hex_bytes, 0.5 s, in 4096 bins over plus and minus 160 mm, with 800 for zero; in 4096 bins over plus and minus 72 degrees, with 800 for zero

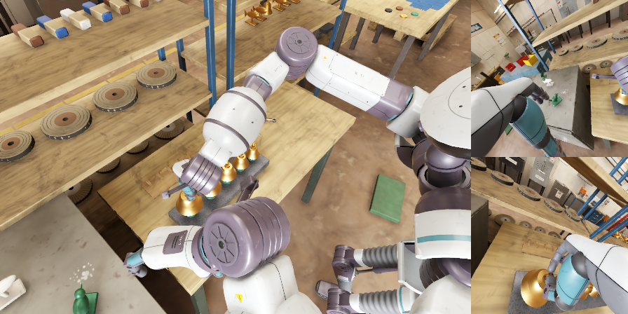R -140 813 521, -1 100 -2, -42 1 91, 0, tips 24 42 133, 28 70 136, 9 54 86. L -90 555 187, 0 100 1, 99 0 -10, 119, tips 21 14 152, 30 -130 154, 6 -130 154. Base. Camera 992, 2 77 64, 100 -3 0

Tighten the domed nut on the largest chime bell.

7EC7E18037F8800E43FFF8008008008027F38018008027C8800800800800800800000800800800800800800800800800800800800
